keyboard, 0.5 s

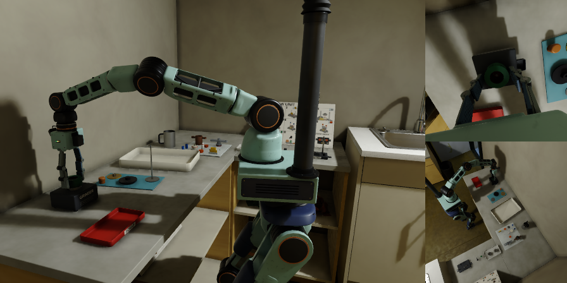R -505 397 1008, 0 100 0, 23 0 97, 68. Camera 494, 0 24 97, 100 -1 0

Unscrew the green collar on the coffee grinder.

> x26
